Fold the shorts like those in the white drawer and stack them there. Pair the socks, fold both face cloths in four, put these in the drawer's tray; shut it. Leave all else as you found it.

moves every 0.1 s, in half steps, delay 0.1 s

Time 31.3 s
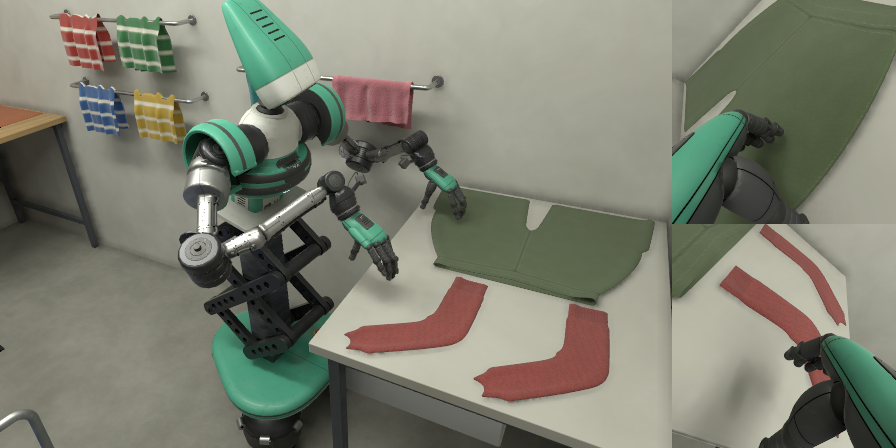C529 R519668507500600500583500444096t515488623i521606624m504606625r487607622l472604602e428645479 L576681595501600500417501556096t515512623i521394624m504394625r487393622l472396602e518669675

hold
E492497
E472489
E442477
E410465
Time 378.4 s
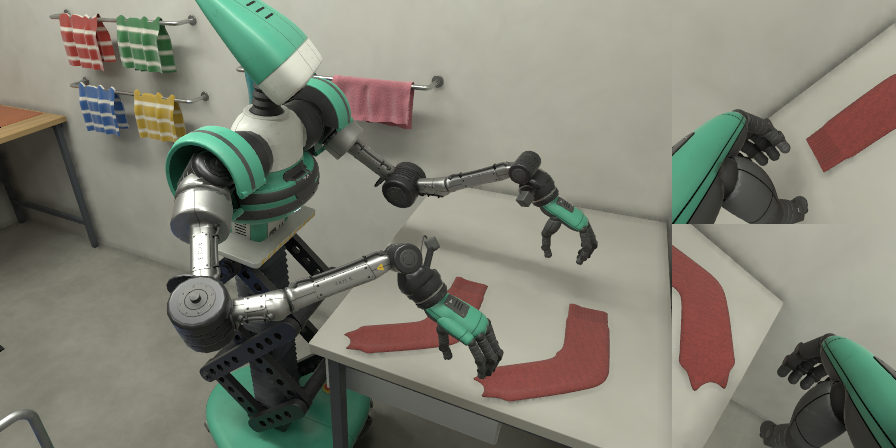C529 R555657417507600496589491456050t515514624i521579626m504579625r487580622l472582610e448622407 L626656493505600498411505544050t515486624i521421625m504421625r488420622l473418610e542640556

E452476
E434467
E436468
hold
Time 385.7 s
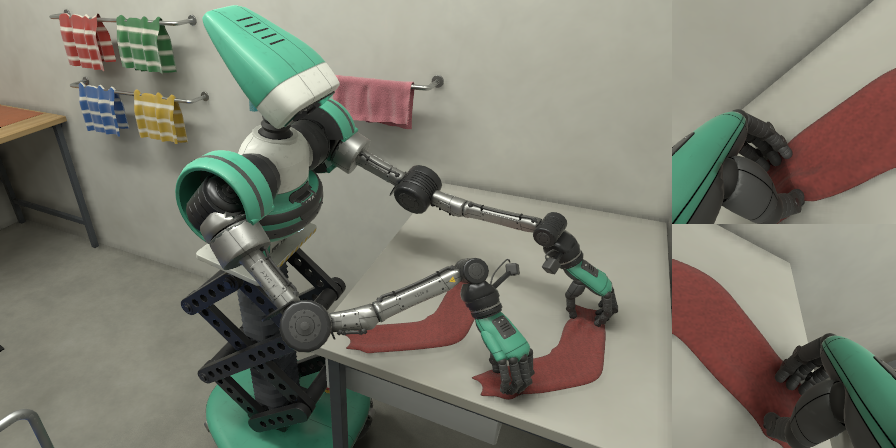C529 R581683432501600499555498416035t515522624i521572626m504572626r487572622l472574610e485654435 L636685474502600499411502545035t515478624i521428626m504428626r488429622l472427610e550636540

Rt502525493i499487497m500493498 L500510500t502473493i500515497m500507498
R502506499t503527491i499486496m500492498r500498500l500497500 Lt503470489i500517495m500509497
Rt503524490i500487496m500492498r500497500l500497500 Lt503476490i500514496m500509498r500503500l500503500
Rt501511496i500492498r500496500l500496500 Lt501490496i500508498m500505499r500504500l500504500
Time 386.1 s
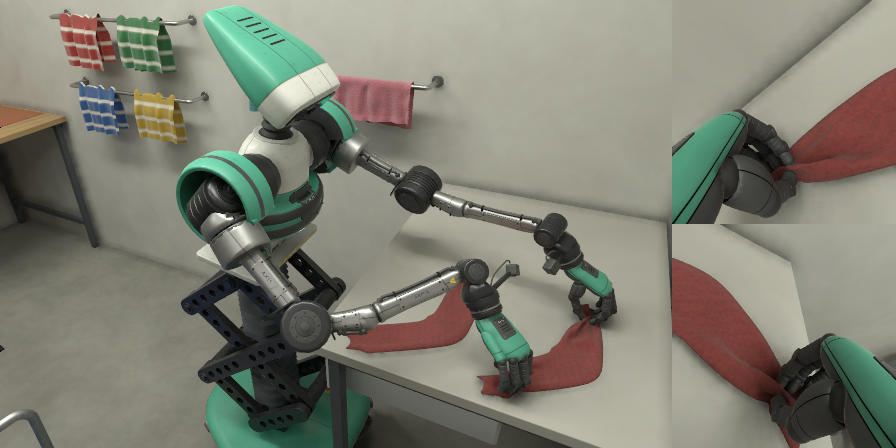C529 R581684431501600499555499416004t517544619i520560623m504564623r487566622l472568610e484654435 L637686474502600499411502545003t517456619i521440623m504435623r488435622l472432610e550636540

R500504500t500503500i500495499m500498500r500496500l500496500 L498506501t500497500i499505500m500502501r500504500l500504500
Rt499498502i500497500m500500501r500497500l500496500 L498508501t499501501i499504500r500504500l500504500
R500506500t499495503i500498500r500497500 Lt499504502i500503500r500503500l500503500
Rt499494503i500499501m500500501r500497500l501498500 Lt499505502i500502500m500500501r500503500l500503500
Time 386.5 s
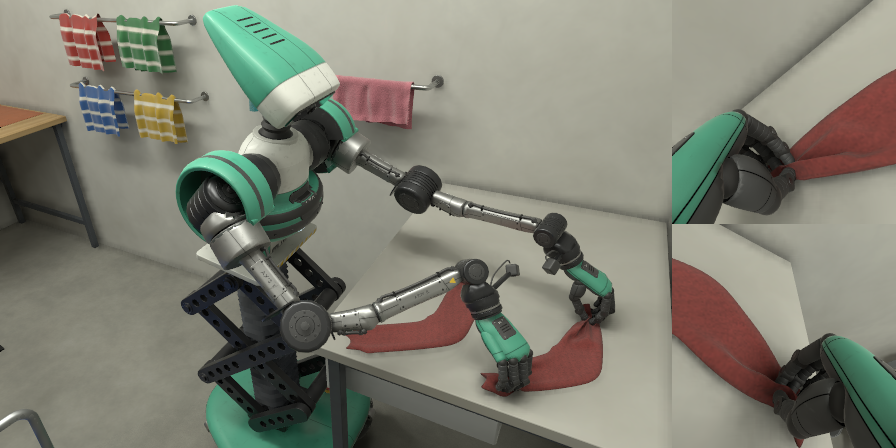C529 R581684431501600499555498416000t517545619i521560624m504561623r487561622l472563610e484654436 L637686474502600499411503545002t516456620i521440624m504439624r488439622l472437610e550637540

Rt500495502i500500501m500501501r500499500 Lt500504502i500501500
Rt500493502i500503501m500502501r500502500l500502500 Lt500506502i500498501m500498501r500498500l500498500
Rt499490502i500505501m500503501r500505500l500505500 Lt500509502i500495501m500497501r500494500l500494500
Rt499490502i500506501m500504501r500506500l500506500 Lt499510502i500494501m500496501r500493500l500493500
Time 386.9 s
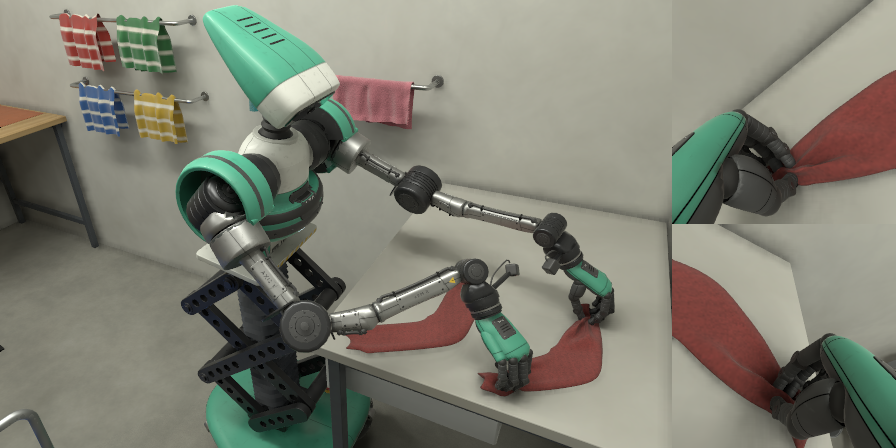C529 R581684432501600499555498416006t516539622i521559624m504561624r487560622l473561610e484654435 L637686474502600499411503545007t516462622i521441624m504439624r488442622l473439610e550637540

Rt499490502 L501512502t499509502i500494501
R502506499t500491502i501505501m500503501 Lt499507501i501495501m500497501
Rt500500501i500501500m500501500r500496500l500496500 L500512500t500502501i500499501m500500501r500502500l500502500
Rt501511498i500495499m500498500r500494500l500494500 L498510501t500496500i500501500m500501500r500506500l500506500
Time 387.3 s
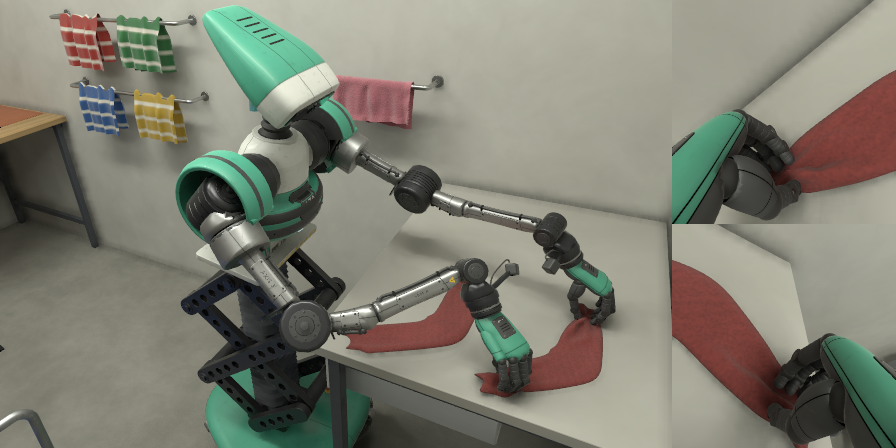C529 R581683432501600499555498416018t515531624i521564625m504565625r487565622l473567610e485654436 L637685474502600499411503545018t515469624i521436625m504436625r488435622l473433610e550636540

Rt502522493i499489497m500494499 Lt501488497i500505499m500503499
Rt503526489i500486496m500493498 Lt502480493i500510497m500505498r500504500l500504499
Rt503524487i500486495m500492497r500498500l500498500 Lt503474489i499514495m500507497
Rt503519490i500488496m500494498 Li499512496m501506498r500501500l500502500
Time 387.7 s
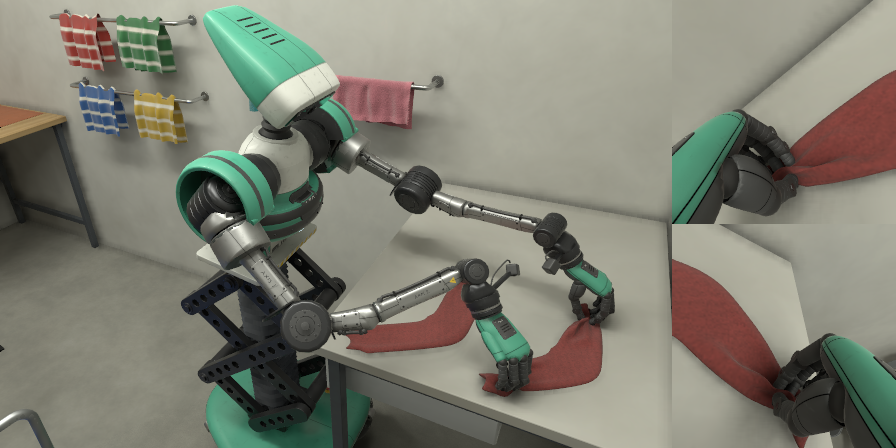C529 R581684432501600499555499416000t516544621i521558624m504560624r487560622l473561610e485654436 L637686474502600499411502545004t516459621i521441624m504439624r488440622l473438609e549637540

Rt504527484i499482493m500492497r500498500l500498500 Lt504472484i499518493m501508497r500502500
Rt504528483i498481492m501491497r500498500 Lt505471483i500519492m501509497l500502500
Rt504530481i498480491m501490496r500498500l500498500 L501510502t505469481i500521491m500510496r500502500l500502500
R500506500t505531481i498479491r500498500 Lr500502500l500502500
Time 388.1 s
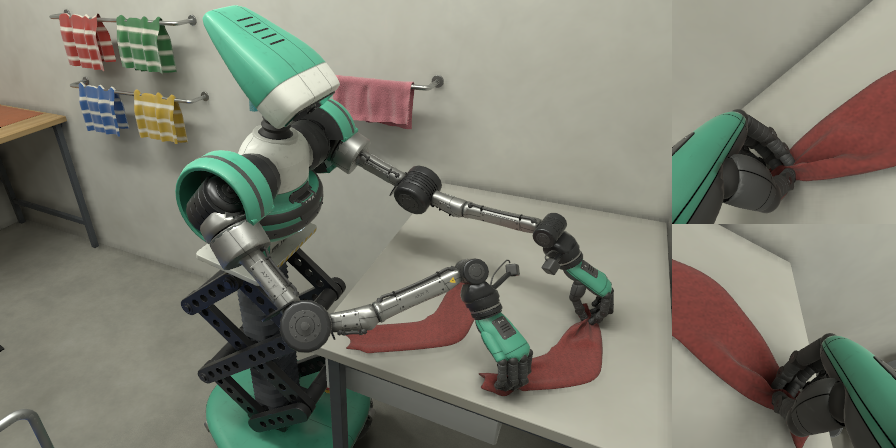C529 R581684432501600499555498416000t516545621i521558624m504559624r487557622l473559610e485654436 L636686474502600499411503545000t516456621i521440624m505442624r488442622l473440609e549637540

Rm500490496l500498500 Lt504469481i495521491m500510496r500502500l500502500
Rt505531480r500498500 Li491518492m501511496r500502500l500502500
Rt505528482i491486494m500489496r500498500l500498500 Lr500502500l500502500
Lt505472482m501512495
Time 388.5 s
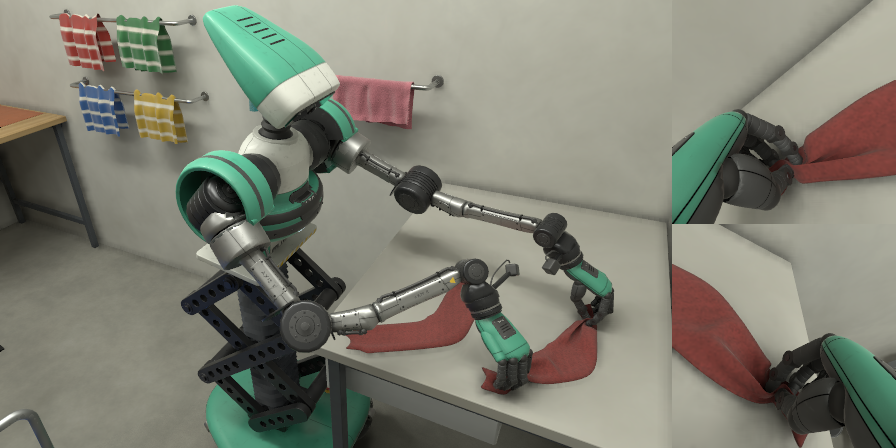C529 R581684432501600499555498416000t515549619i529552623m504559624r487555622l473557610e484654436 L637686474502600499411502545000t516451619i528445624m504442624r488445622l473443609e549637540

R501508497t506528482i493484492m501488495 Lt506472482i494521491r500502500l500501500
R501508497i498480491m502487495r500499500l500499500 Ll500501500
Li495522490m501513494
Rt508528482r500499500 Lt507471481i496523489m501514494l500501500
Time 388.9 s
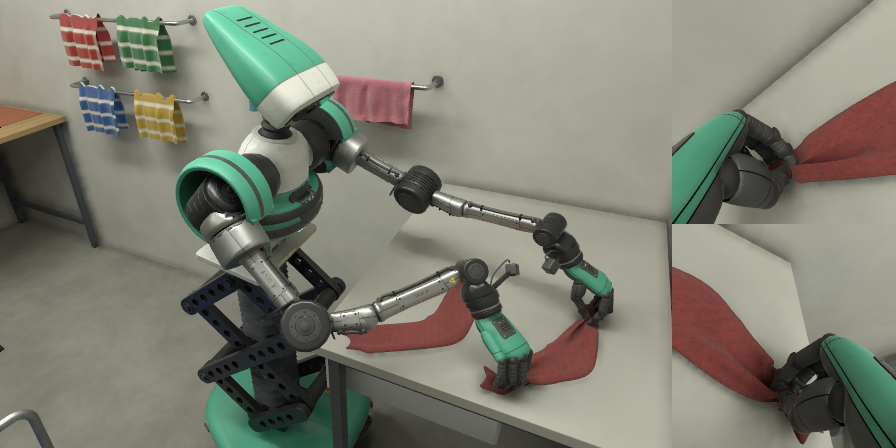C529 R581684432501600499555498416000t512550619i521555624m503559625r487554622l472556610e485654436 L636685474502600499411503545000t514450619i524443625m504441625r488447622l473445609e549637540

Ri499480490m502486494l500499500
Ri500479490r500499500 Lr500501500l500501500
hold
R502508499
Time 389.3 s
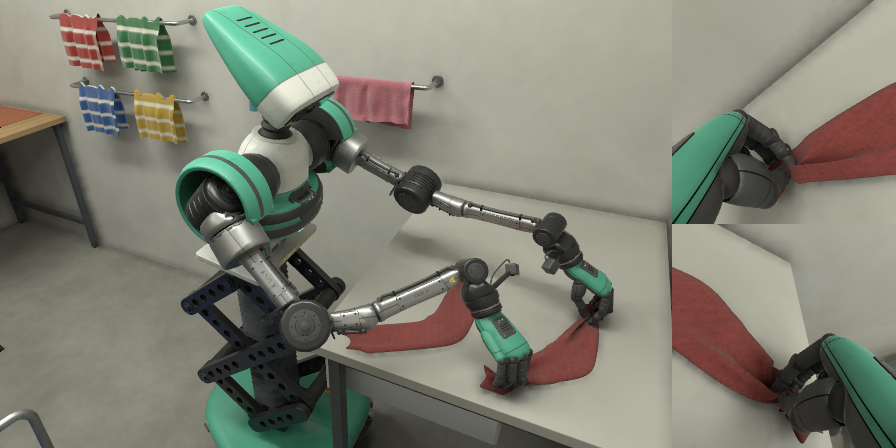C529 R581684432501600499555498416000t512550619i522554624m504560625r487553622l472555610e485654436 L636685474502600499411503545000t512450619i522442625m504441626r488448622l473446609e549637540

hold
R500504500 L501506502
R500496500 L499500503
R496486502t509529481l500499500 L495490504m501515493
R493472504r500499500 L492476506i498524489
R489466505 L488468508
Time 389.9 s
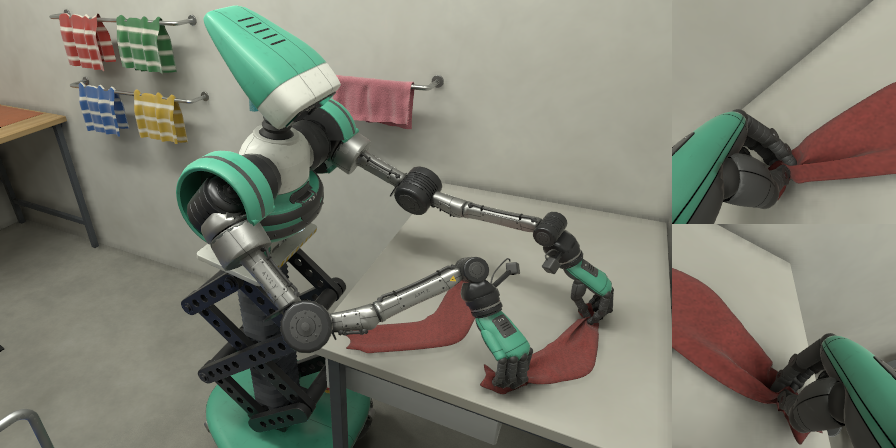C529 R581682432501600499555499416000t512550619i522554624m504560626r487552622l472554610e485654435 L636685474502600499411502545000t512450619i522442625m504440626r488448622l473446609e549638541

R486466507 L486468507
R484470508 L484472508i498525488l500501500
R483472506 L484472508
R480474510 L480474510
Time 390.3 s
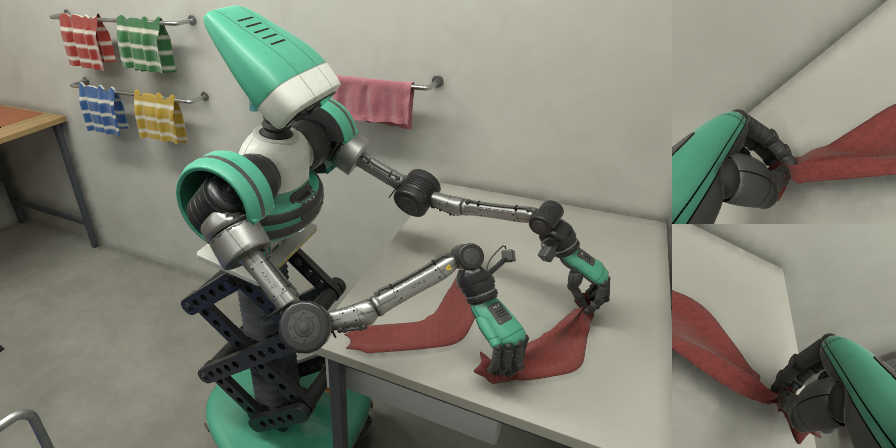C529 R578676433501600499555498417000t512550619i522554624m504560626r487552622l472554610e484654434 L633678475502600499411502545000t512450619i522442625m503441626r488448622l473446609e549641545

R477474511 L478474509
R478478513 L478478511
R481482511 L482482509e503508519
R487490506 L487490506
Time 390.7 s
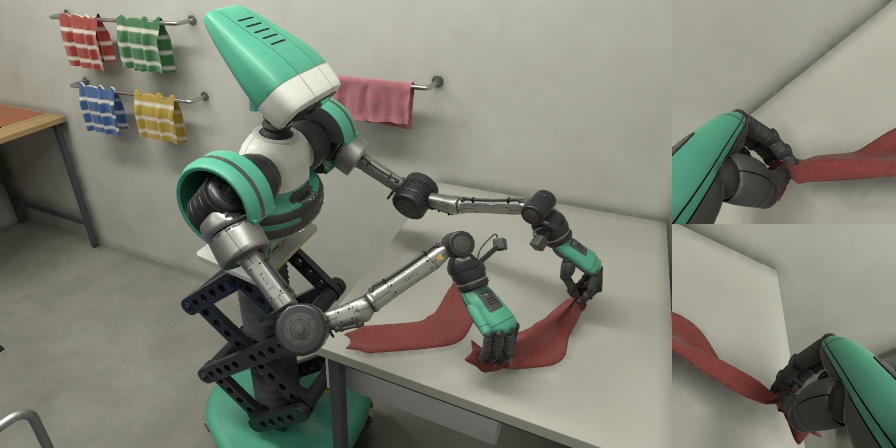C529 R574670436501600499555498417000t512550619i522554624m504560626r487552622l472554610e483654433 L629672478502600499411502545000t512450619i522442625m504440626r488448622l473447609e549645548

R495496503 L495496503
hold
hold
hold
hold
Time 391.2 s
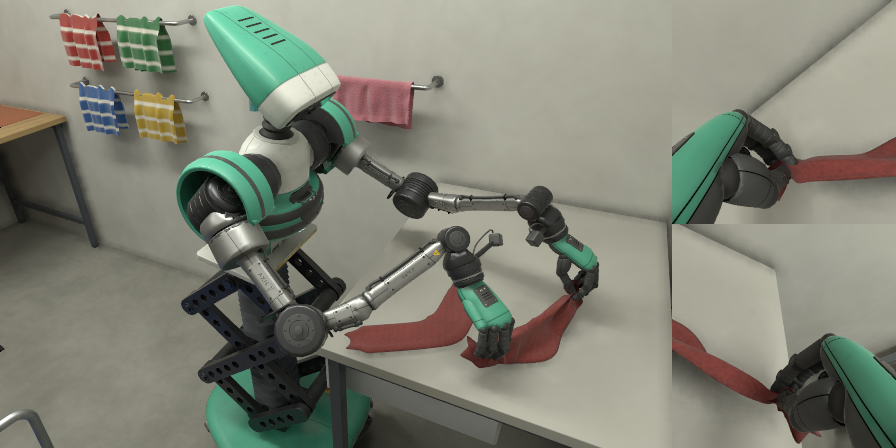C529 R572669437501600499555499417000t512550619i522554624m504560626r487552622l472554610e482654433 L628671478502600499411502545000t512450619i522442625m504440626r488448622l473447609e549645550

B496500500
B486500500
B471500500
B457500500
B447500500
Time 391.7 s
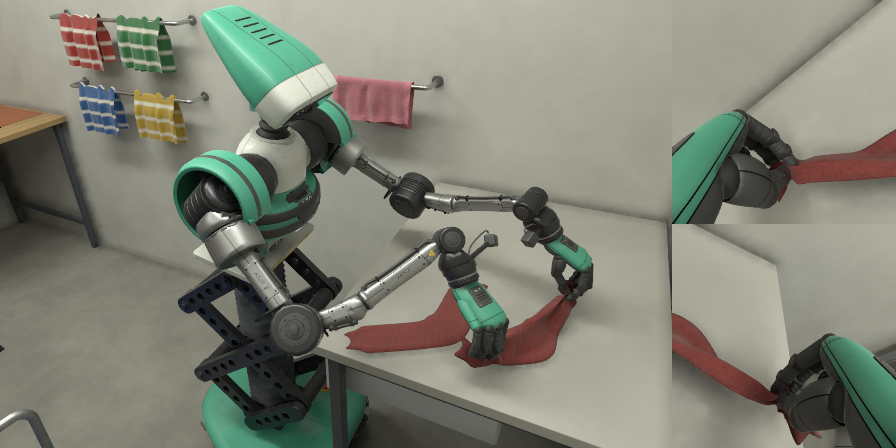C529 R566670440500600499555499417000t512550619i522554624m504560626r487552622l472554610e473654438 L621672481501600500411501545000t512450619i522442625m504440626r488448622l473447609e540645554

B442500500
B443500500
B449500500
B459500500
